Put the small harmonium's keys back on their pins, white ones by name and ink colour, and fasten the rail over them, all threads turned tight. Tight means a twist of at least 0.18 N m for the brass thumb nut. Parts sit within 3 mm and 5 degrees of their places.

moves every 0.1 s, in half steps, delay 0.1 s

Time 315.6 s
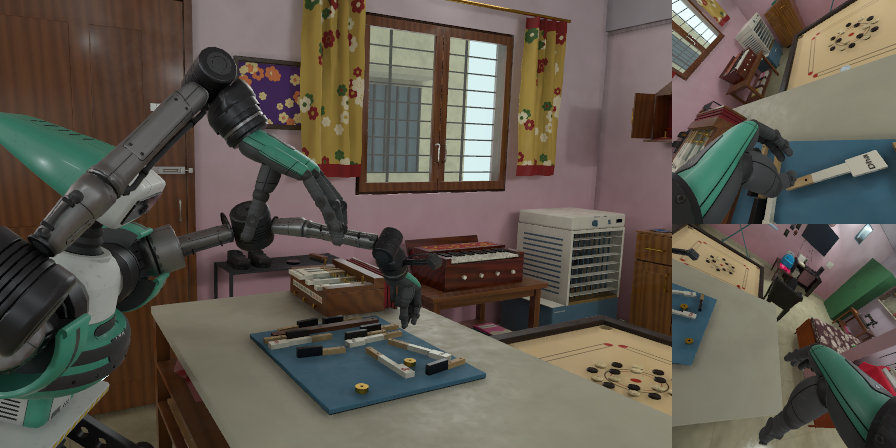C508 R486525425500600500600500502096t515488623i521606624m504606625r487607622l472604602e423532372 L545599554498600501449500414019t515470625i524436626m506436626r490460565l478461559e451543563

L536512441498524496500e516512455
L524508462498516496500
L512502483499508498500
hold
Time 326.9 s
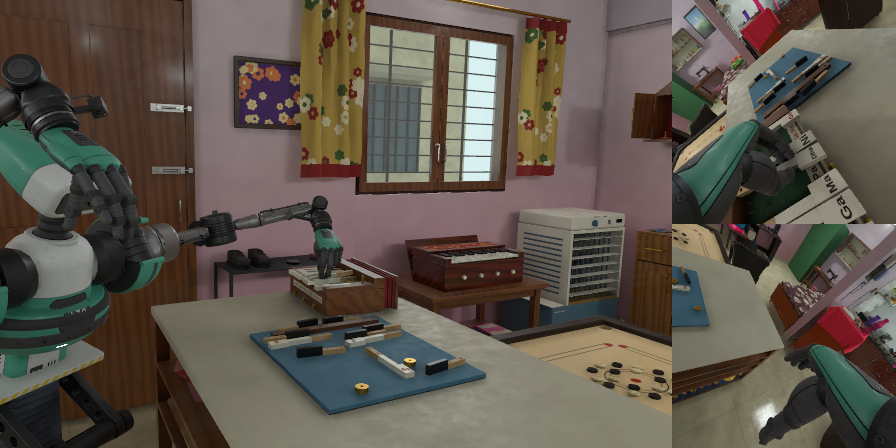C508 R419525434500600500592500462096t515488623i521606624m504606625r487607622l472604602e341532410 L490591648495600495461503592009t514466624i524442626m506442625r490458559l479459553e415556637

L496488497496494506500
Lt501493499
hold
hold
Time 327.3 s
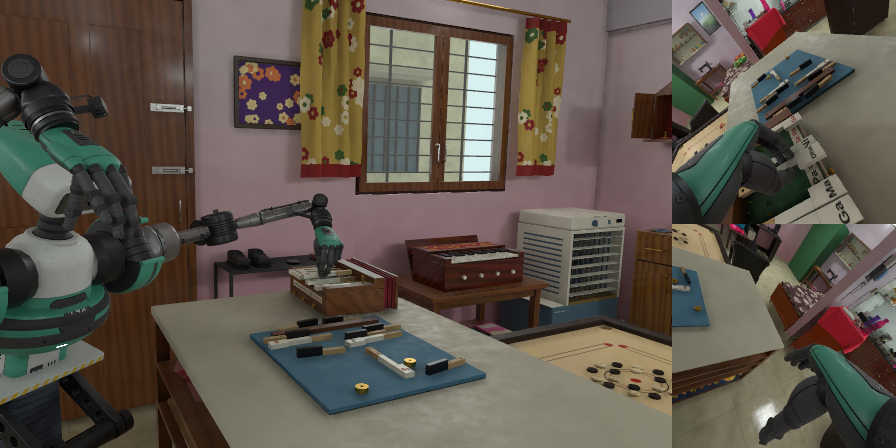C508 R419525434500600500592500462096t515488623i521606624m504606625r487607622l472604602e341532410 L490590648492599493458503591009t514466625i524442626m506442626r490458559l479459553e416556636

hold
hold
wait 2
L501496502501502502500
L501494502
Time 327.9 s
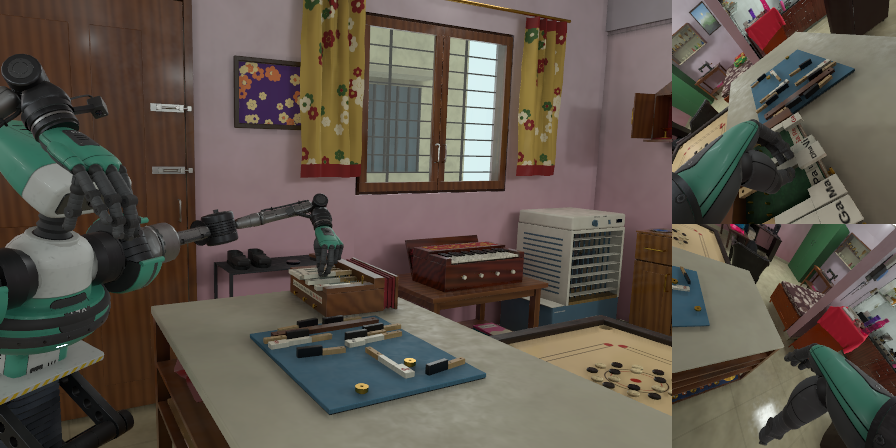C508 R419525434500600500592500462096t515488623i521606624m504606625r487607622l472604602e341532410 L490590648492599493458503591009t514466625i524442626m506442626r490458559l479459553e416555636

L503492501502502504500
hold
L502498499
L500504500501500502500
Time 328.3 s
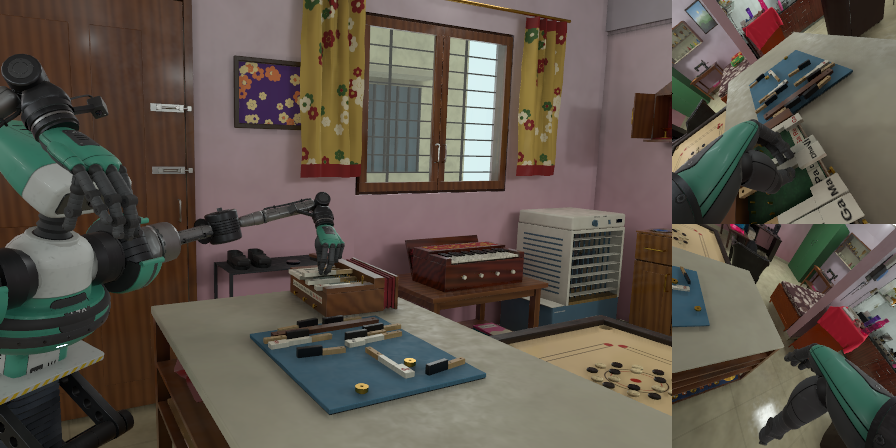C508 R419525434500600500592500462096t515488623i521606624m504606625r487607622l472604602e341532410 L490588648490599494460502591009t514466625i524442626m506442626r490458559l479459553e419554634

L501504502
L503506501
L502506499
L502506499
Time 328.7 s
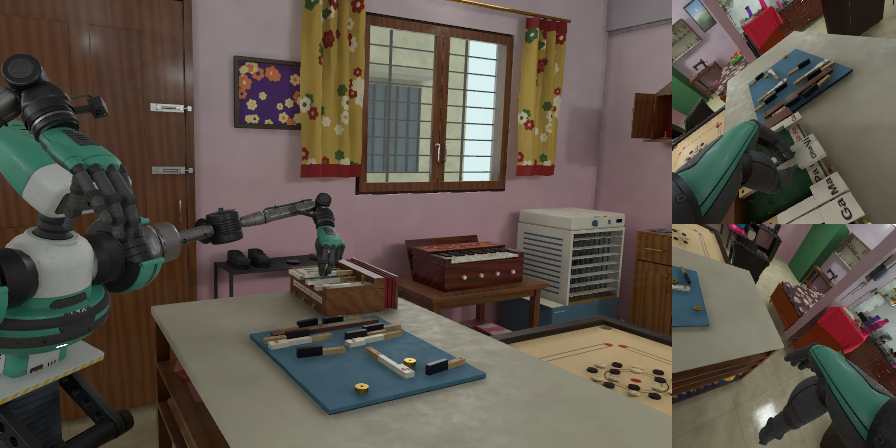C508 R419525434500600500592500462096t515488623i521606624m504606625r487607622l472604602e341532410 L491590648489599494460501591009t514466625i524442626m506442626r490458559l479459553e420554633

L498506501
L497506499
L498506501
L498506501
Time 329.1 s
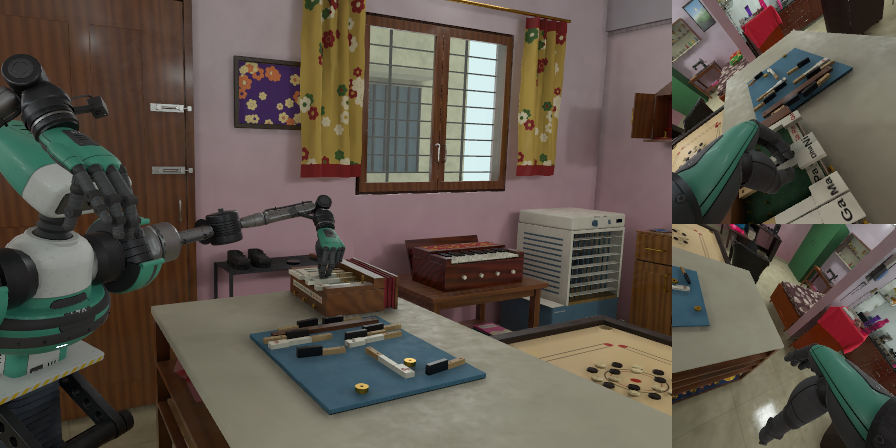C508 R419525434500600500592500462096t515488623i521606624m504606625r487607622l472604602e341532410 L491591648489599494460501591009t514466625i524442626m506442626r490458559l479459553e419555633

L500504500
hold
hold
hold
